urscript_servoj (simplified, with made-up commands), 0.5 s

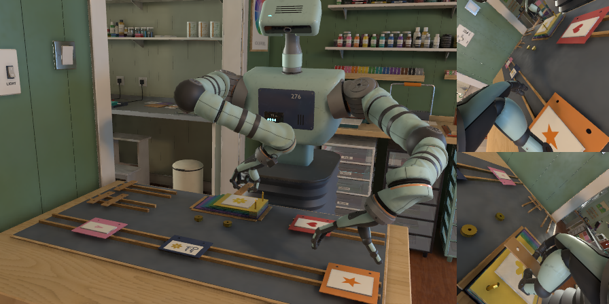R joints 101 21 -97 113 -130 130 -25, 320 -59 853, 0 -4 -100, 1 -100 4, 10, tips 15 23 90, 14 55 92, 5 37 55. L joints 64 52 -47 57 139 -94 -60, 589 273 849, 7 -4 -100, 8 100 -4, 81, tips 13 26 95, 18 -104 94, 3 -105 96. Torso joints 212. Base. Camera 1408 341 1267, -89 -37 -24, -39 92 2
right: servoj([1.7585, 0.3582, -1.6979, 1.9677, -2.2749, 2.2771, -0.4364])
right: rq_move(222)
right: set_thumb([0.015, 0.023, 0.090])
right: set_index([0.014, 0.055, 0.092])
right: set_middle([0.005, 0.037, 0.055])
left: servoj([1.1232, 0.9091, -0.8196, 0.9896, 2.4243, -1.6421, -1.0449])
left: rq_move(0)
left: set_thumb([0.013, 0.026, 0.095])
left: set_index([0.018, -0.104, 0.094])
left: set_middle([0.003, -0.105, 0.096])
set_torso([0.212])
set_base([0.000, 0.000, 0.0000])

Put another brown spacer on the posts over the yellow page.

right: servoj([1.7564, 0.2490, -1.6823, 1.8794, -2.2586, 2.2788, -0.4173])
right: rq_move(255)
right: set_thumb([0.015, 0.024, 0.089])
right: set_index([0.015, 0.050, 0.091])
left: servoj([1.1161, 0.8378, -0.8013, 0.8042, 2.3722, -1.5932, -1.1415])
left: set_thumb([0.014, 0.026, 0.094])
left: set_index([0.018, -0.105, 0.095])
left: set_middle([0.004, -0.104, 0.097])
set_base([0.000, 0.000, 0.0001])
